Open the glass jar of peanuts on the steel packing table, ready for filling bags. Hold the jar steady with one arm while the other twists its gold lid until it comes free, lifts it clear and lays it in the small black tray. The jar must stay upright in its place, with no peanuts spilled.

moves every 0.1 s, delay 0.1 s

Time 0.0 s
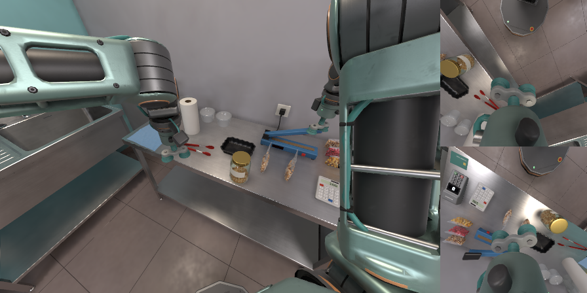C542 R584577353500600499406500467040e541500294 L470577322499600500406499466040e430506263

hold
R494502502500503500500 L502503502501500498500
R485504505500507500500 L506508505503499494500
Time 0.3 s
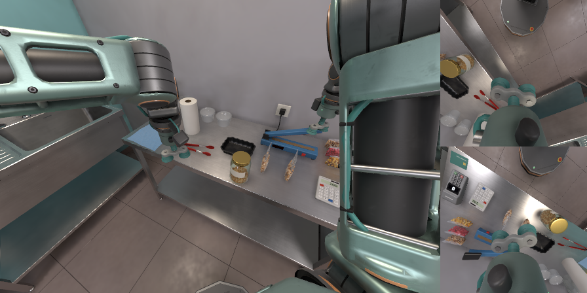C542 R583577354500600499405500468040e541500294 L470577322500600500406500466040e430506263

R475508509500512500500 L509513509505498490500
R465511512500516500500 L511519513507497486500
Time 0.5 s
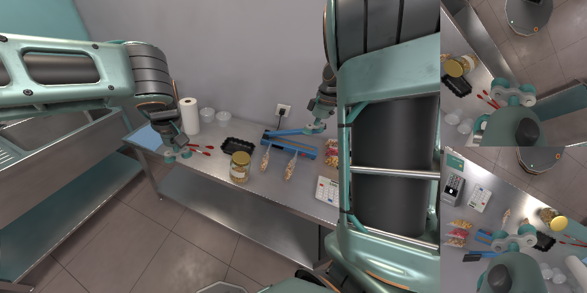C542 R579578355500600499403500474040e540500294 L471580324505600503407506465040e427507264

R460513514500518500500 L513522515508497484500
R460513514500519500500 L514522515509497484500
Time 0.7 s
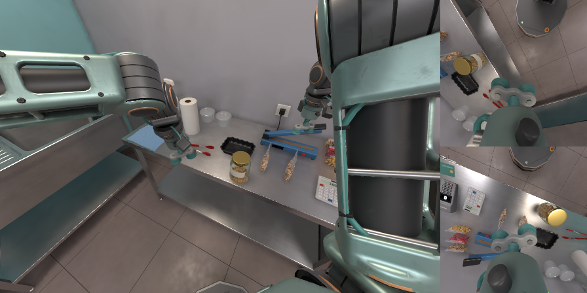C542 R571581358501600499401500487040e538501294 L474584327516598509409518464040e421511267

R461514513500519501500 L515522515509497484500
R462515513501519501500 L516522514509497483500
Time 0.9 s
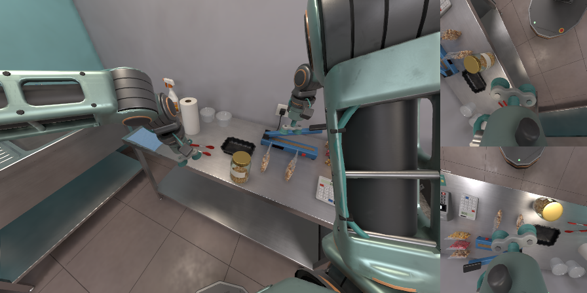C542 R563584361501600499400501501040e536502294 L478589330526595515412530463040e415517270

R462516513501519500500 L515522514509497483500
R461516513500519500500 L513523514509497484500
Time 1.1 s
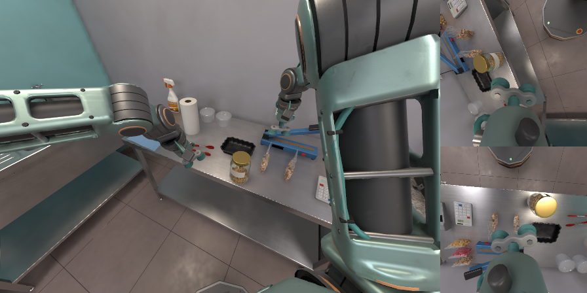C542 R554587364500600500401500516040e534503295 L481594334537590522417543464040e408523273

R462517514500519501500 L513524514509498484500
R463519513501519501500 L513525513509498484500
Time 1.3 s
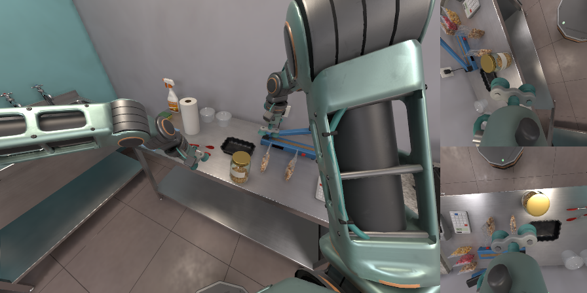C542 R546591366501600499404501529040e532504296 L484599337547584529424555466040e404529275

R465521513501519500500 L513525513509497484500
R466523512500519500500 L512525513509497484500
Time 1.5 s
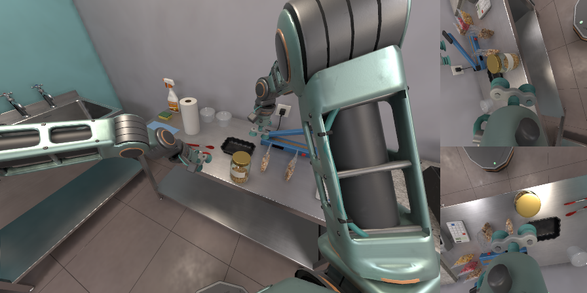C542 R538595369500600500410500543040e531506298 L487604340556576535431565468040e400537278

R470522510500517501500 L512526512509497484500e483549510
R477519508501513501500 L512526512509497483500e486552509
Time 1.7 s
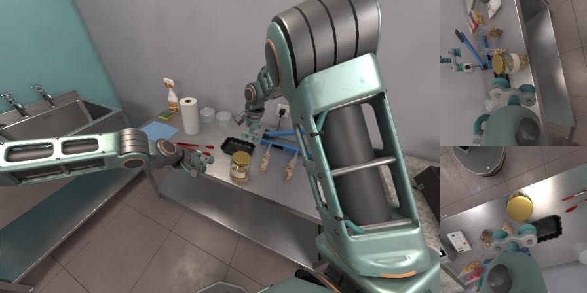C542 R531600372500600499417501555040e529509302 L489609343563566540440575472040e396546280

R487512505501514500500 L512526511509497483500e491552508
R495504501500520500500 L512527510509498484500e493554506
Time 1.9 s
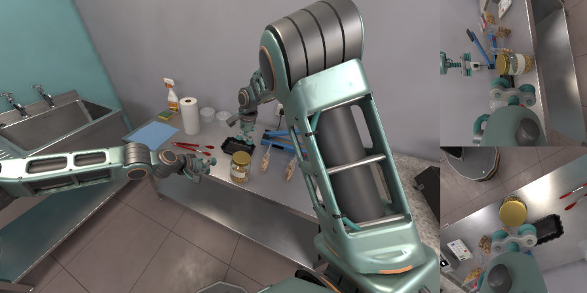C542 R526604373500600500422500563040e528511304 L492614345570555546451583475040e394556282

R500500499500528501500 L511527510509498484500e496557504
R501500499500536501500 L511527510509497484500e500557502
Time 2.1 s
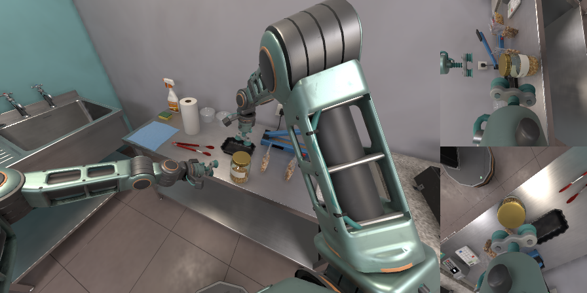C542 R526605373500600500434500575040e528512305 L495620348575543550461590480040e392568284

R501500500500541500500e508497500 L511528510509497484500e505558500
R500499500500542500500 L510528510509497484500e509559498
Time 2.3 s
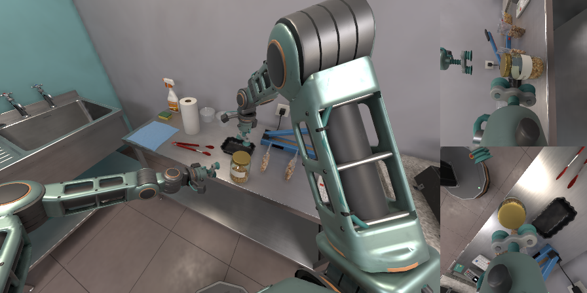C542 R526605373500600500459500591040e531511305 L497625350578531554472595485040e392579284

R500499500500542500500 L509528509509497484500
R500500500500542500500 L509529508509497484500
